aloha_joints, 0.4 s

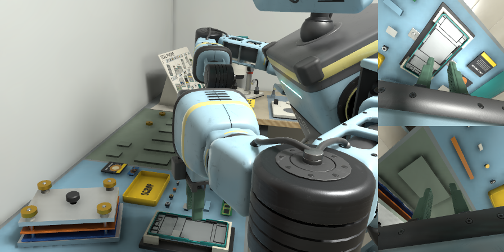R joints 132 36 -104 137 -90 79 -50, 338 -126 845, 0 -1 -100, 50 87 -1, 33. L joints 119 52 -90 130 -92 90 -85, 395 199 850, -1 0 -100, -29 96 0, 27. Torso joints 338. Base. Camera 409 729 1221, 1 -94 -35, -100 -2 3
[2.084, 0.903, -1.564, 2.272, -1.600, 1.567, -1.483, 0.25, 2.302, 0.635, -1.812, 2.390, -1.573, 1.383, -0.878, 0.30, 0.338, 0.000, 0.000, 0.000]

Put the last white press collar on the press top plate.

[2.084, 0.904, -1.564, 2.272, -1.600, 1.567, -1.483, 0.25, 2.225, 0.281, -1.784, 2.274, -1.616, 1.376, -0.638, 0.30, 0.338, 0.000, 0.000, 0.000]
